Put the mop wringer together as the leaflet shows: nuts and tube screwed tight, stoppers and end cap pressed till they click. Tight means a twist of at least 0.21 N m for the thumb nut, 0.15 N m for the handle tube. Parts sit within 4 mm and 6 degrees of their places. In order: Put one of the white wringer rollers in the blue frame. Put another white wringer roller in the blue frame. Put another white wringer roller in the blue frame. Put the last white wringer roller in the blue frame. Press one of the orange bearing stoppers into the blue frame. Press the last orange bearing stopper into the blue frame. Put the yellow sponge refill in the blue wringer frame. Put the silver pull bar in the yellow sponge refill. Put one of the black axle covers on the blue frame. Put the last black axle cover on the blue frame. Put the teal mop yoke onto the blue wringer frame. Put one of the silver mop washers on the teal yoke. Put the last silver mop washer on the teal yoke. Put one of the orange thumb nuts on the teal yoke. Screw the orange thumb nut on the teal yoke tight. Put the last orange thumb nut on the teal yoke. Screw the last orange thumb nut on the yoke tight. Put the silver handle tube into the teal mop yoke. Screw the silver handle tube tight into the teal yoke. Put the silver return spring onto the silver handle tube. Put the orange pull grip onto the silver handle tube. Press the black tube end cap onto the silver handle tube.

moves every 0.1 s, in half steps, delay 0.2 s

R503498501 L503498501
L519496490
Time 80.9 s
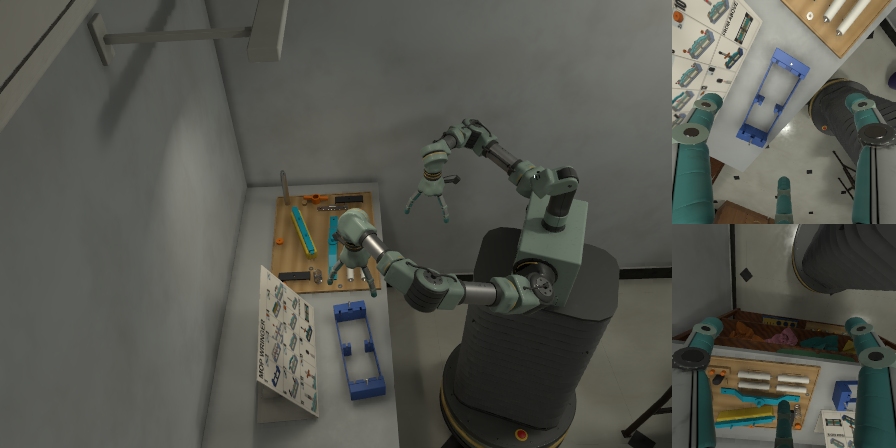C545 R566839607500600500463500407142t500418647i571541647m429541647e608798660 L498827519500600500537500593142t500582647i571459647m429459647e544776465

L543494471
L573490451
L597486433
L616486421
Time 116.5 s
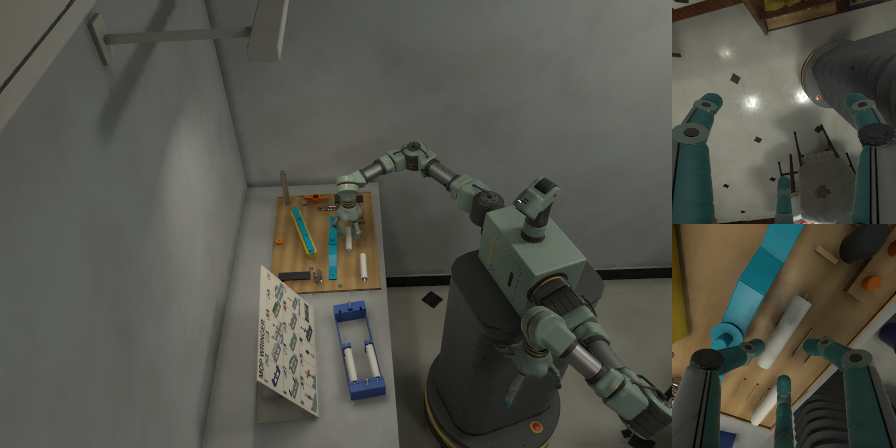C545 R493885626500600499600500502050t500467647i529517647m472516646e556815654 L603820425500600500469500595142t500582647i571459647m429459647e655790388

hold
hold
hold
R503496501
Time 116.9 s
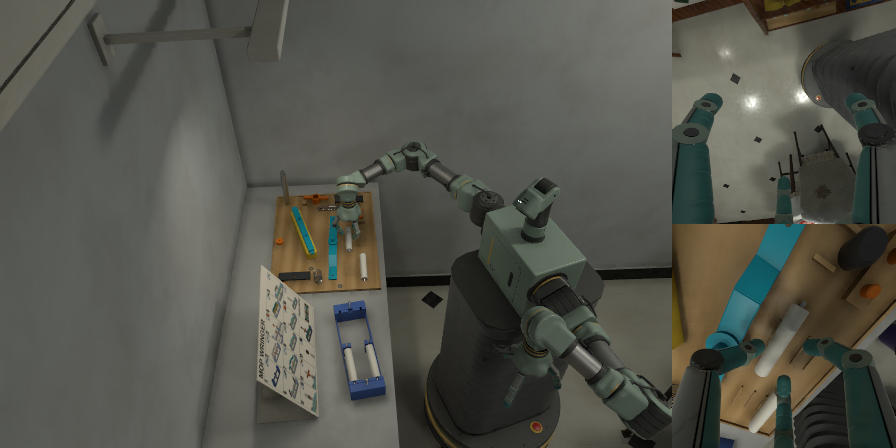C545 R492886627500600500600500502050t500467647i529517647m471516646e557816654 L603820425500600500469500595142t500582647i571459647m429459647e655790388

hold
R503496498
R502496496
hold
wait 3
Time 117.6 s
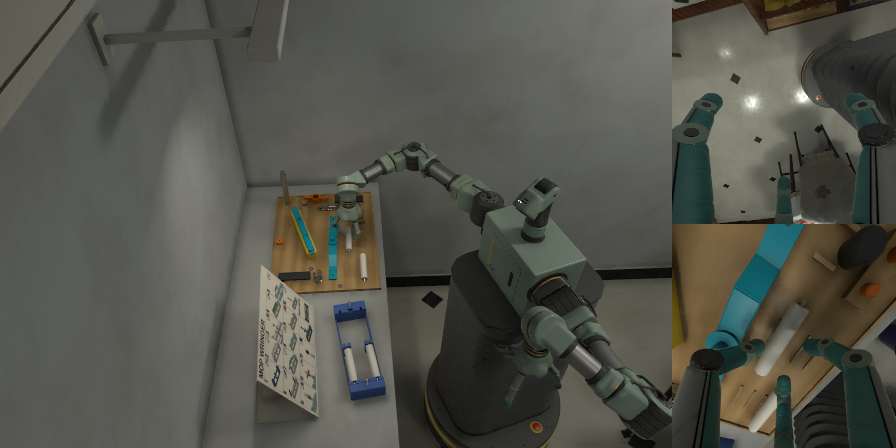C545 R493886627500600500600500502050t500467647i529517647m471516646e557816654 L603820425500600500469500595142t500582647i571459647m429459647e655790388

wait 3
R503520501
R503542501
R503554501
R502550499
R502532499
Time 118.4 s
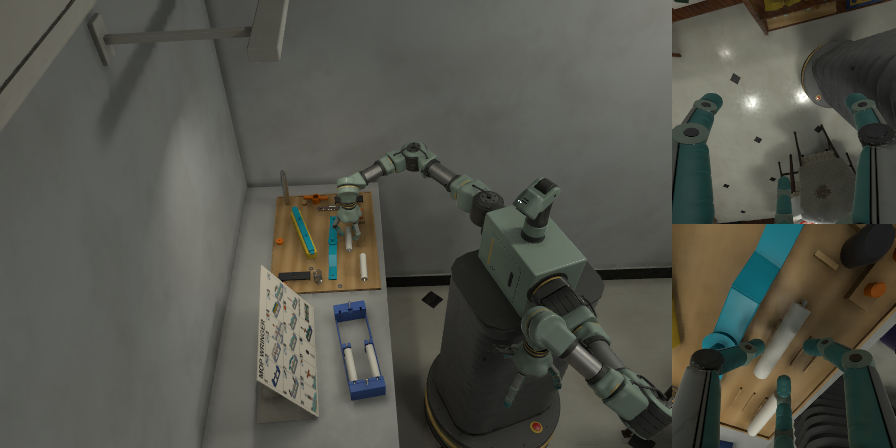C545 R493889627500600500600500502050t500467647i529517647m471516646e556817654 L603820425500600500469500595142t500582647i571459647m429459647e655790388

hold
hold
Rt500504500i496498500m503498500
Rt500508500i493496500m507496500
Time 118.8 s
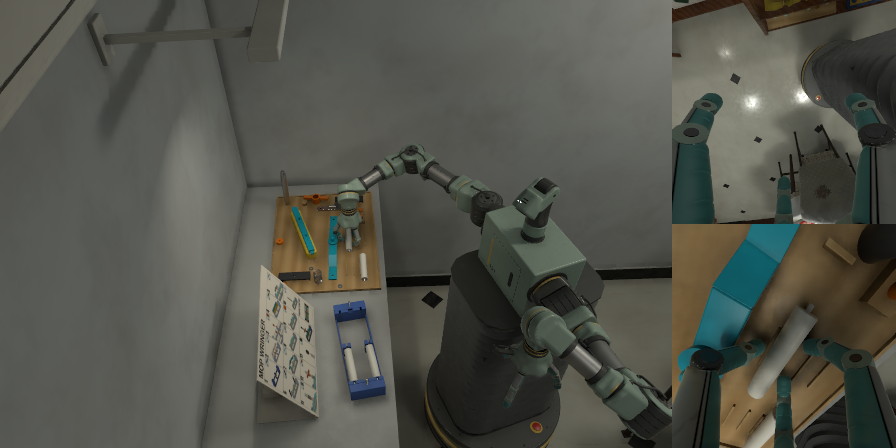C545 R493896627500600500600500502050t500467647i529517647m471516646e555818653 L603820425500600500469500595142t500582647i571459647m429459647e655790388

Rt500504499i495497499m504498499
Rt500502500i498499500m502499500
Rt500505500i496498500m504498500
Rt500504501m503498501
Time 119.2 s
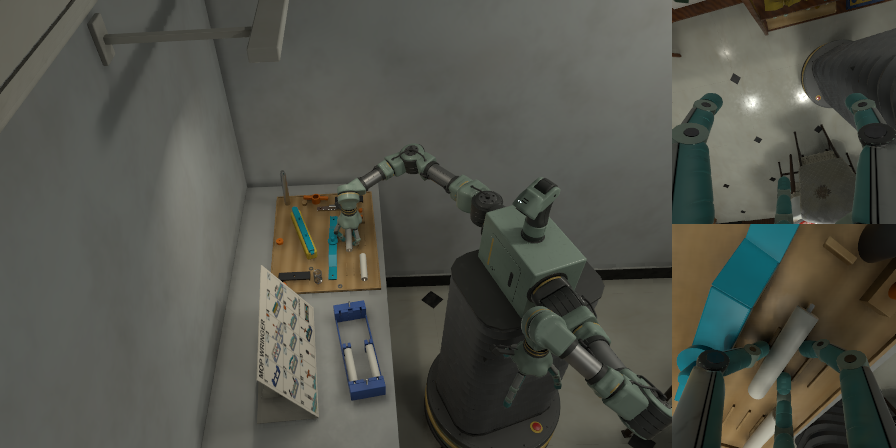C545 R493896626500600500600500502038t500473646i523514646m476514646e555818653 L603820425500600500469500595142t500582647i571459647m429459647e655790388

Rt500504500m503498500
Rt500503499i498498499m502498499
Rt500507497i494495497m507496497
Rt500511496i489493495m511493495
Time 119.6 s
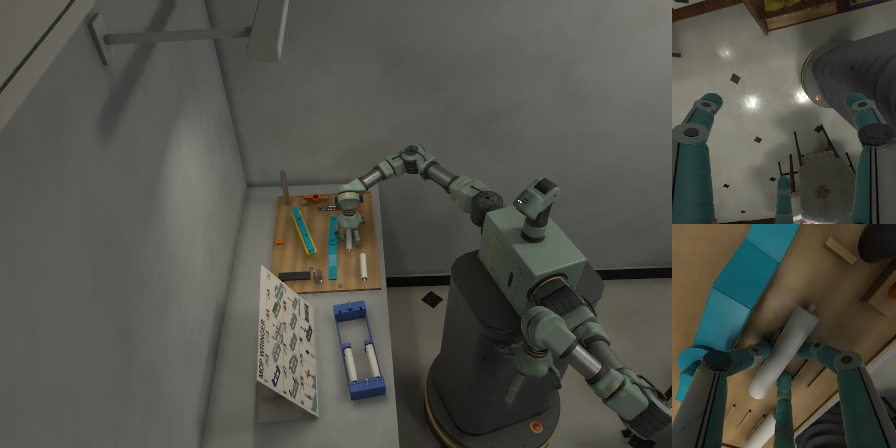C545 R492896626500600500600500502034t500474647i521513647m478513647e556818653 L603820425500600500469500595142t500582647i571459647m429459647e655790388

Rt500511495i490493495
Rt500512496i491492496m508493496
Ri495492497m505493497
R500494500t500511496i495493497m505494497
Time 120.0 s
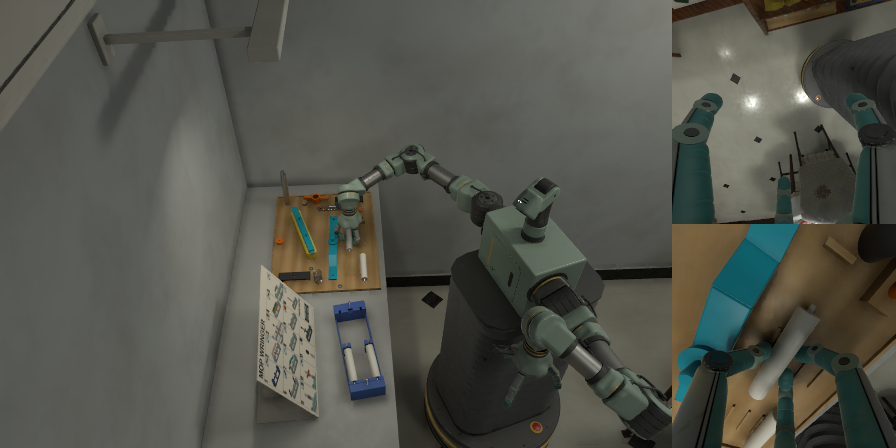C545 R493896626500600500600500502025t500476646i514512644m485512644e556818653 L603820425500600500469500595142t500582647i571459647m429459647e655790388

R503488501t500510496m503495498
R503478501t500507497i498496499m500496500
R503468501t500506498i500497500m499497500
R502460499t500505498i502497500m498498500
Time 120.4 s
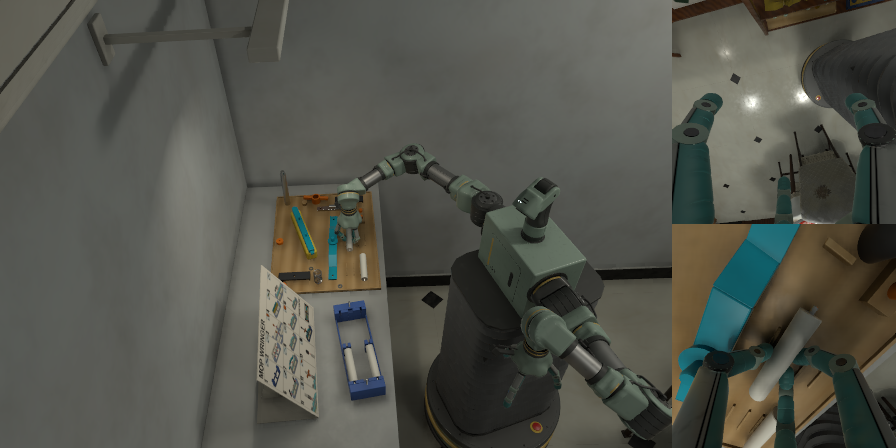C545 R492895627500600500600500502020t500478646i512510644m488510643e556818653 L603820425500600500469500595142t500582647i571459647m429459647e655790388

R502452499t500503499i503498501m497499501
R500450500i504498501m496499501
R501450502t500502499
R503464501i503499501m496499501
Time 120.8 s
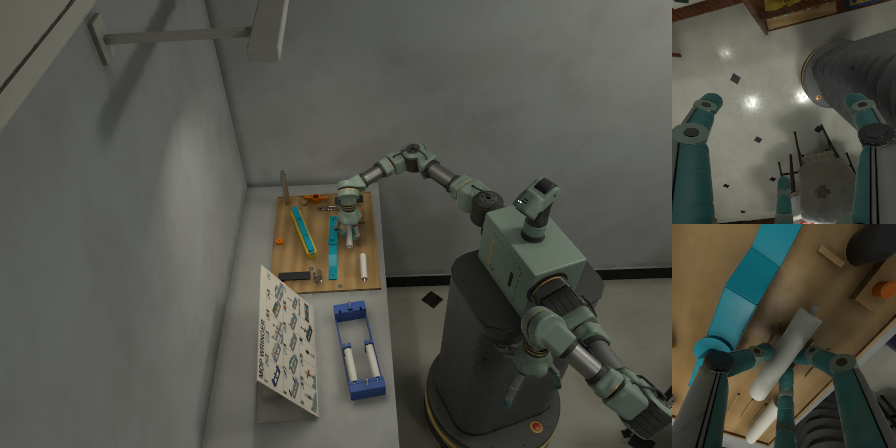C545 R493889626500600500600500502023t500477647i513511644m486511644e557816654 L603820425500600500469500595142t500582647i571459647m429459647e655790388

Rt500503499i501499500m499498500
Rt500505498i497498498m502497499
R502496499t500506498i495497498m505496498
Rt500506498i496497498m505497498
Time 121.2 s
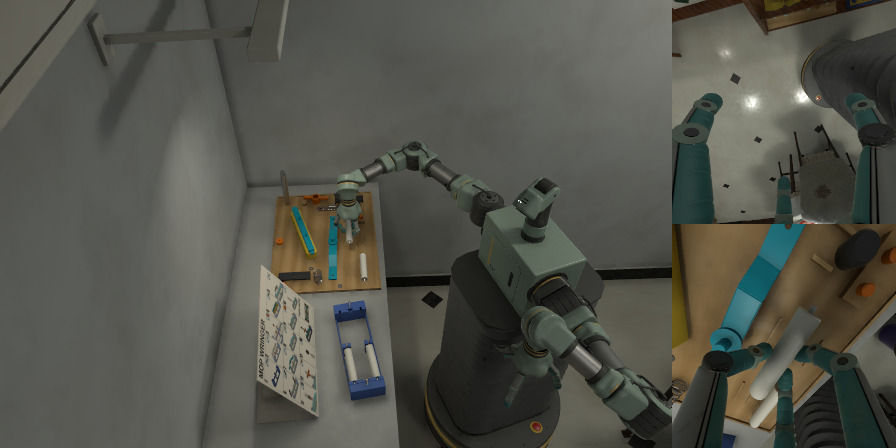C545 R493884627500600500600500502026t500476647i516511645m483512645e557815654 L603820425500600500469500595142t500582647i571459647m429459647e655790388

Rt500507498i496496498m505497498
Ri498496499m503497499
R501494494t500505499i500498500m499498500
R500484471t500504499i502498501m497498501e487490487
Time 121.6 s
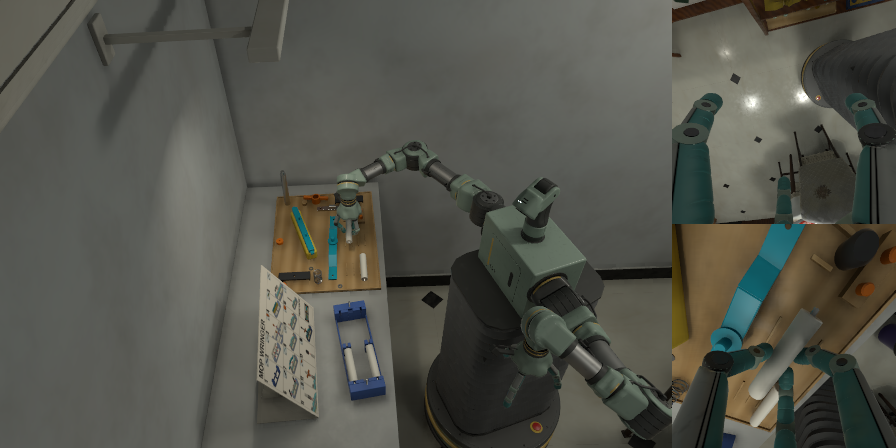C545 R493884627500600500600500502022t500477646i513511644m487511644e557815654 L603820425500600500469500595142t500582647i571459647m429459647e655790388

R498470439500498500500t500503499i503498501m496499501e475486481
R497456406500496500500t500502499i503498501m496499501e460480469
R496450385i503499501
R496446371500496500500i504499501m496499501
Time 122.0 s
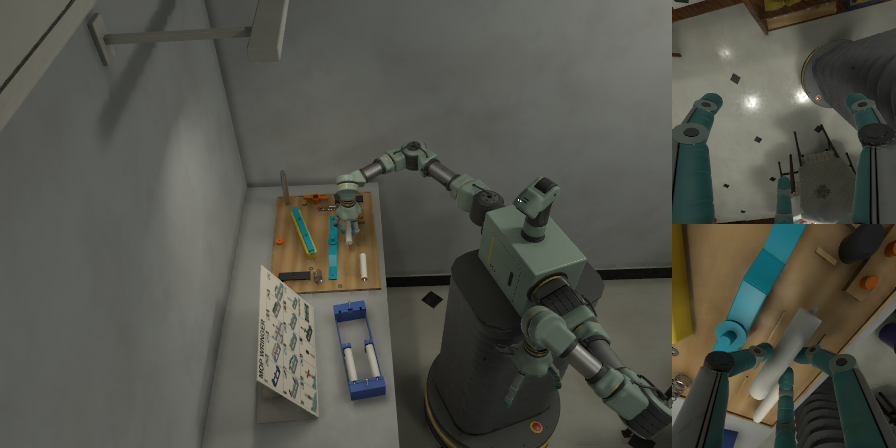C545 R492881621500600500600500503024t500477647i514512645m485512645e554814652 L603820425500600500469500595142t500582647i571459647m429459647e655790388

R497446365497496499500t500503499
R495450362497494499500t500502499
R494454360497494499500i501499500m499499500
R494462357497494499500i501499500m499499500
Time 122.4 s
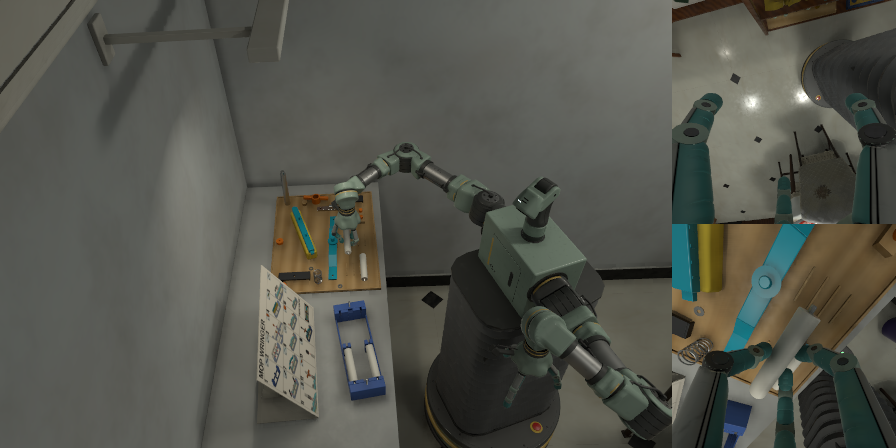C545 R491872599500600500600500505029t500476647i517512646m482513646e544810643 L603820425500600500469500595142t500582647i571459647m429459647e655790388

R496468356498494501500i498499499m502499499
R496478356498494501500t500504499i497498498m504498498
R495486355498494501500i496498498
R495496355497494499500t500505498i495497498m504497498
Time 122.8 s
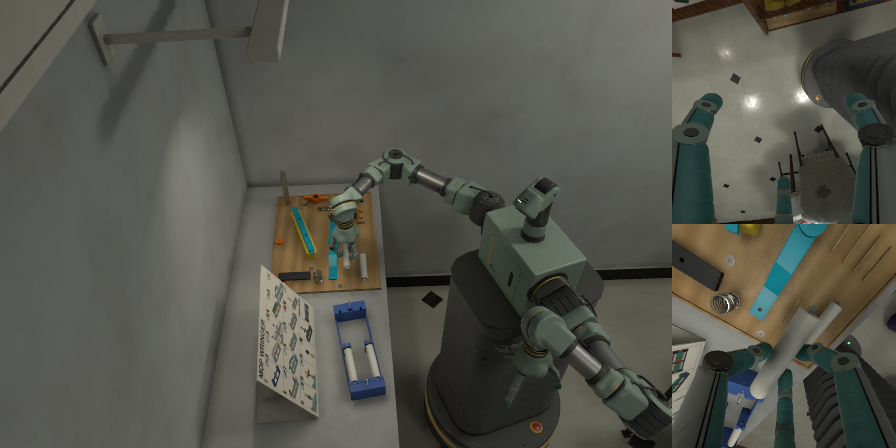C545 R490867578500600499600500508029t500476647i517512646m482512646e535808633 L603820425500600500469500595142t500582647i571459647m429459647e655790388

R495504355497494499500
R496512356497494499500
R494518357498494501500t500506498
R495528362498494501500t500507498i496496498m505496498
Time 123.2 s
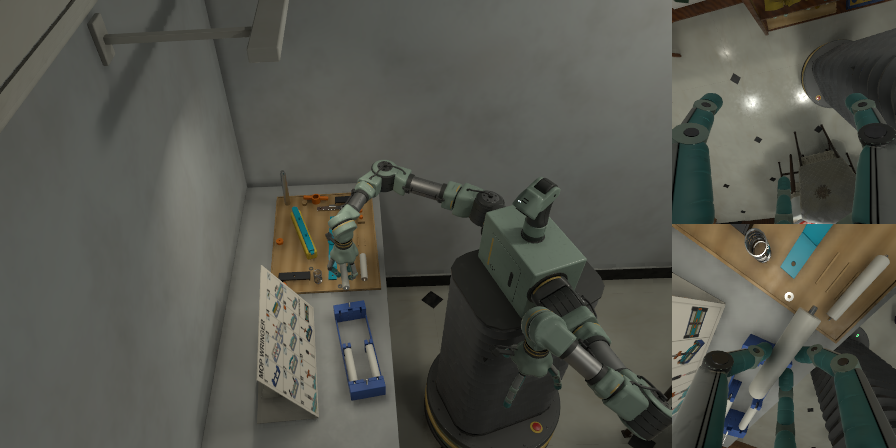C545 R488866553500600498599500512027t500476647i515513645m484513645e525807615 L603820425500600500469500595142t500582647i571459647m429459647e655790388

R495536366t500508498i496495498
R498546384498496501500
R497556406t500507498i497496498m503496499
R498560439498498501500t500505498i499496499m501497500
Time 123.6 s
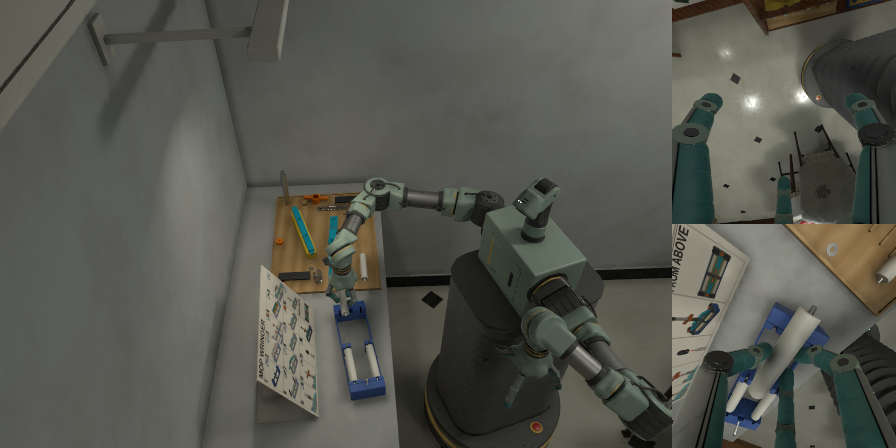C545 R487871529501600498599500515026t500476647i515513645m485513645e518810593 L603820425500600500469500595142t500582647i571459647m429459647e655790388

R500558467t500504498i500497499m499498500
R501540487t500503499i501497500m499498500
Ri502498500m498498500
Ri502497500m497498500
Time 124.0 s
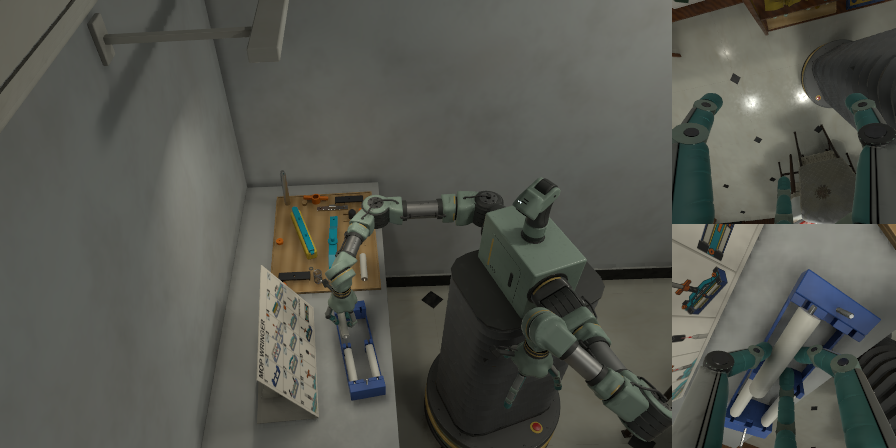C545 R486882515501600497599500516027t500476647i515513645m484513646e517818580 L603820425500600500469500595142t500582647i571459647m429459647e655790388

Ri502498500
hold
Ri501497500m499498500
Rt500506498i499496499m501497499
Rm502496499
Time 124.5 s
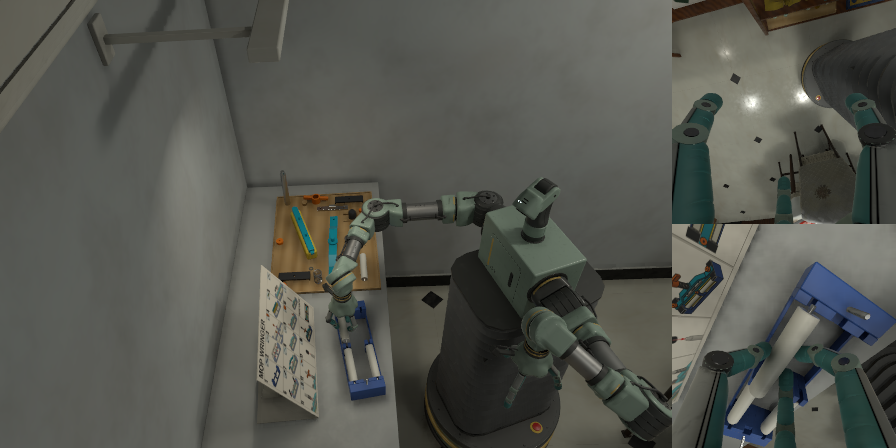C545 R486883515500600497599500517029t500475648i516513646m483513646e517818580 L603820425500600500469500595142t500582647i571459647m429459647e655790388

R501498504
Rm501497500
Ri499497500
Rt500505498m500498500
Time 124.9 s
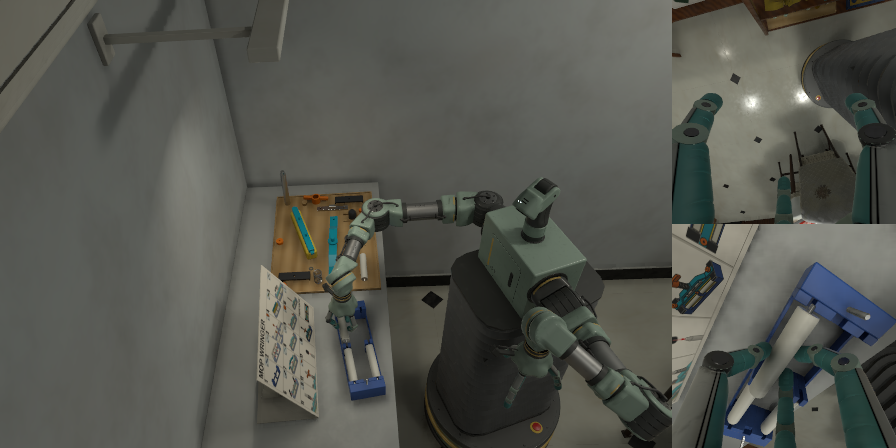C545 R486883515500600497599500517028t500475647i516512645m483513645e517818580 L603820425500600500469500595142t500582647i571459647m429459647e655790388

Ri500498500
Rt500504499i501498500m499498500
Rm498498500
Rt500503499i502499500
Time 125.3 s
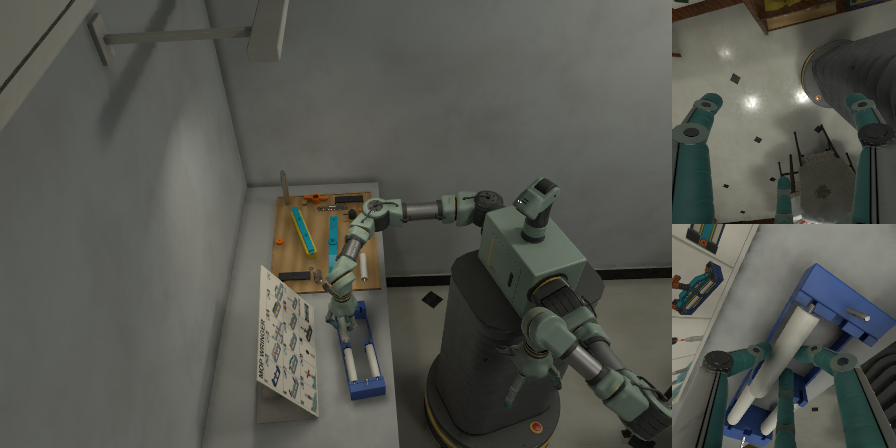C545 R486883515500600497599500516028t500475647i516512646m483513646e517818580 L603820425500600500469500595142t500582647i571459647m429459647e655790388

Rm498499500
Rt500503499
hold
Rt500504499i500498500m500498500
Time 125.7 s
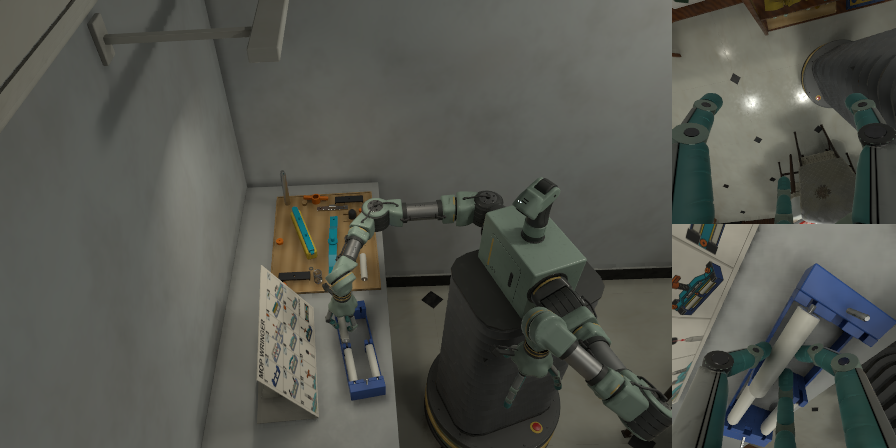C545 R486883515500600497599500516029t500475648i517513646m482513646e517818580 L603820425500600500469500595142t500582647i571459647m429459647e655790388

Rt500505498i498497499m502497499
hold
Rt500504498i499498499m501498499
R502498503i500498500m500498500
R502504503i499497499m502498499
R502512503499500498500t500507498i496496498m505496498
